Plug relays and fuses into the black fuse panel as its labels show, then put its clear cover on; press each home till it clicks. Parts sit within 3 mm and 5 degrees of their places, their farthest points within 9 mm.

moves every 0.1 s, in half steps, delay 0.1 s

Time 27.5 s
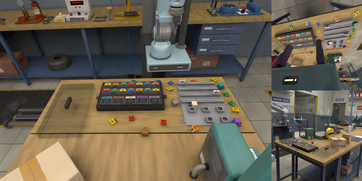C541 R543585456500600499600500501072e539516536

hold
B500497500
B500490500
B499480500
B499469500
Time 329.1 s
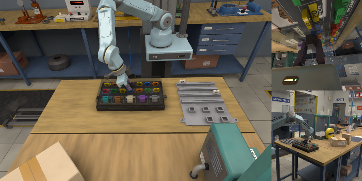C541 R486634416542591499502501600026e466547487

R499444506
R500426502
R500414500
R500418500
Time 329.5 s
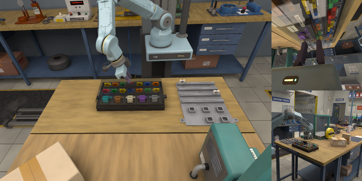C541 R486618416542591498502501600026e469538491

R500448500
R500482500
hold
hold
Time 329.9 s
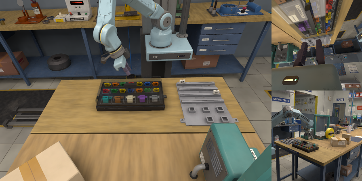C541 R486611416542591499502501600026e471535493

hold
hold
hold
hold
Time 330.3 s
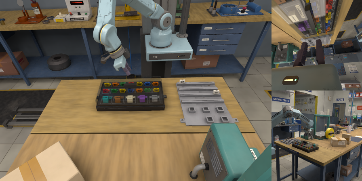C541 R486611417542591499502501600026e471535493

hold
hold
hold
hold
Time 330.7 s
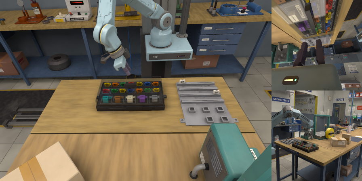C541 R486611417542591499502501600026e471535492

done
